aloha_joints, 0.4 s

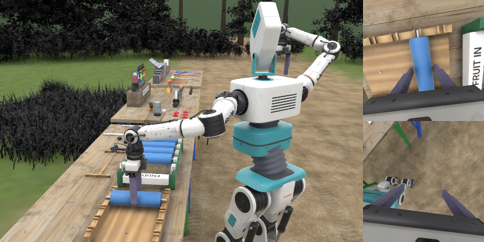R joints 9 129 18 97 -45 108 -162, 309 -403 427, 0 0 -100, 0 -100 0, 128. L joints 88 133 -102 96 90 -76 14, 75 672 51, 0 0 -100, 78 -63 0, 70. Torso joints 373. Base. Camera -974 1178 721, 79 -54 -29, -56 -83 1
[1.531, 2.317, -1.779, 1.678, 1.573, -1.335, 0.248, 0.55, 0.156, 2.260, 0.320, 1.694, -0.787, 1.882, -2.828, 1.00, 0.373, 0.000, 0.000, 0.000]

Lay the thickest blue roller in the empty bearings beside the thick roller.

[1.539, 2.313, -1.812, 1.675, 1.565, -1.306, 0.250, 0.55, 0.156, 2.260, 0.320, 1.695, -0.787, 1.882, -2.828, 1.00, 0.373, 0.000, 0.000, 0.000]
